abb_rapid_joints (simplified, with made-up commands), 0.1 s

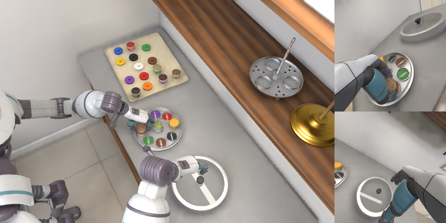R joints 88 58 -39 119 -122 93 -135, 707 -294 271, 0 0 -100, 100 0 0, 119, tips 21 -14 152, 30 130 154, 6 130 155. L joints 55 26 -28 124 26 -95 24, 654 93 54, 0 0 -100, -95 31 0, 44, tips 21 -27 153, 30 -90 154, 6 -92 154. Torso joints 405. Base. Camera 490 -639 1353, 21 50 -84, 92 -40 0
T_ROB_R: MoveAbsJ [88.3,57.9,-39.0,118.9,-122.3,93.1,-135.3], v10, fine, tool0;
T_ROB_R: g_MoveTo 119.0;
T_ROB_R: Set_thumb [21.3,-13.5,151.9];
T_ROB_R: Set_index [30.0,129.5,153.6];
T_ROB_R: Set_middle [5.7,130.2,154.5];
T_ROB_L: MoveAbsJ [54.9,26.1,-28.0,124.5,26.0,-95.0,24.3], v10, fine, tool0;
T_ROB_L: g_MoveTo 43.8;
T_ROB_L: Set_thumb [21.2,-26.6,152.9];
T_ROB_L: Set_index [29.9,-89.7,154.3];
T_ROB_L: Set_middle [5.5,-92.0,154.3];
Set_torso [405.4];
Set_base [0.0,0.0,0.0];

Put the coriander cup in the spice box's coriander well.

T_ROB_L: MoveAbsJ [54.2,26.2,-28.1,124.3,25.5,-94.1,24.2], v50, fine, tool0;
T_ROB_L: g_MoveTo 29.0;
T_ROB_L: Set_thumb [22.4,-37.2,150.9];
T_ROB_L: Set_index [29.5,-83.9,153.4];
T_ROB_L: Set_middle [5.7,-87.7,153.4];
Set_base [0.1,0.2,0.0];
